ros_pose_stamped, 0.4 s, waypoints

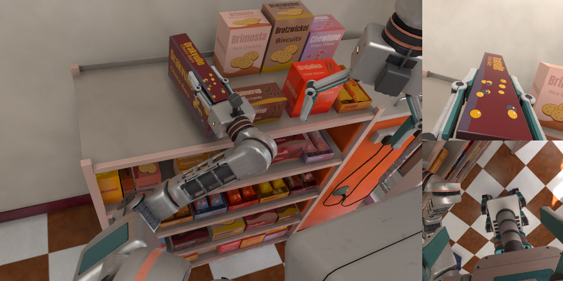R 416 49 595, 0 0 -100, 0 -100 0, 144. L 638 374 427, 68 73 7, 73 -69 0, 51. Camera -32 196 998, 63 12 -77, 31 -94 11
right_pose: {position: {x: 0.4163, y: 0.0485, z: 0.5946}, orientation: {x: -1.000, y: 0.000, z: 0.000, w: 0.000}}
right_gripper: {position: 0.1439}
left_pose: {position: {x: 0.6385, y: 0.3739, z: 0.4266}, orientation: {x: -0.625, y: -0.271, z: -0.672, w: 0.290}}
left_gripper: {position: 0.0512}

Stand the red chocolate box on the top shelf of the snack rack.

right_pose: {position: {x: 0.4159, y: 0.0482, z: 0.5947}, orientation: {x: -1.000, y: 0.000, z: 0.001, w: 0.000}}
right_gripper: {position: 0.1440}
left_pose: {position: {x: 0.6789, y: 0.3958, z: 0.3976}, orientation: {x: -0.645, y: -0.266, z: -0.662, w: 0.273}}
left_gripper: {position: 0.0491}
